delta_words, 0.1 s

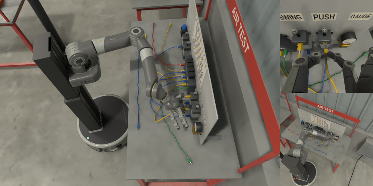R 175 1193 556, 65 76 -7, -10 0 -99, 6, tips 0 -17 175, 30 126 156, 0 13 178, -30 124 156. Base. Camera 1368, -7 87 49, 100 8 0

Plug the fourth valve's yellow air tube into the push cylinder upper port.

R right 4 down 9 away 2 ccw 1 close 6t500529484i500500500m500456472r500500500 B500500500
